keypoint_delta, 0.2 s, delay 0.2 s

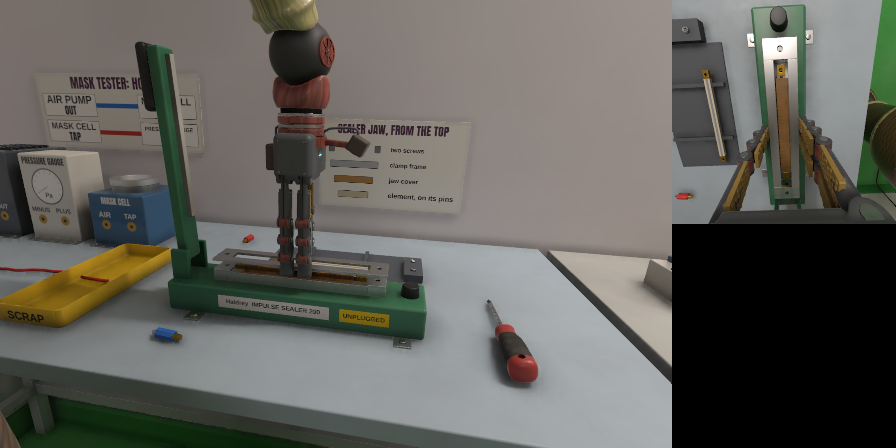R -47 201 509, 0 100 0, -19 0 -98, 45. Base. Camera 296, 1 29 96, 100 -3 0

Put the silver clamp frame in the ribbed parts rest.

R501487507499499491502499510 B500500500
